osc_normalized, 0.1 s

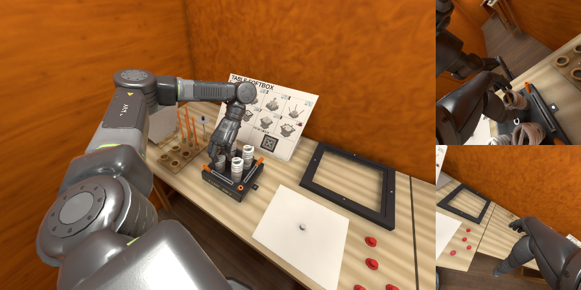R 393 -257 1212, 0 0 -100, 100 0 0, 96, tips 15 -12 123, 21 106 124, 4 106 125, -13 107 122, -28 104 102. L 359 372 949, 0 0 -100, 98 17 0, 49, tips 16 -14 125, 24 -79 126, 6 -79 126, -10 -42 59, -22 -41 53. Base. Head 46 42. Camera 66 60 1398, 49 53 -69, 72 -69 -3

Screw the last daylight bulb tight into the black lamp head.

[0.000, 0.003, 0.001, 0.000, 0.000, 0.000, -1.00, 0.000, 0.000, 0.000, 0.000, 0.000, 0.000, 0.000, 0.000, 0.000, 0.000, 0.000, 0.000, 0.000, 0.000, 0.000, 0.000, 0.000, 0.000, 0.001, 0.000, 0.341, -0.04, 0.000, 0.000, 0.000, 0.000, 0.000, 0.000, 0.000, 0.000, 0.000, 0.000, -0.004, -0.007, -0.007, -0.009, -0.006, 0.000, 0.000, 0.000, 0.000, 0.000]
